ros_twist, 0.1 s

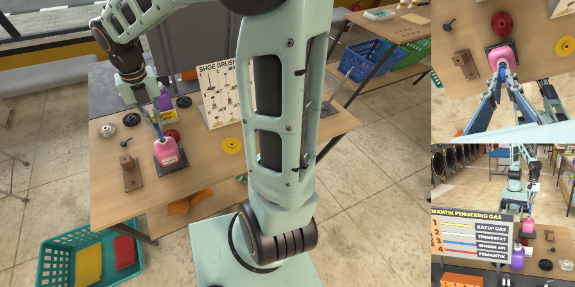R 425 220 1053, 0 -2 -100, 17 -99 2, 11. Camera -9 118 1502, 56 -14 -82, -23 -97 0

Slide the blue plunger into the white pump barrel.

twist: {linear: {x: 0.000, y: 0.000, z: 0.000}, angular: {x: 0.00, y: 0.00, z: 0.00}}
gripper: {position: 0.007}
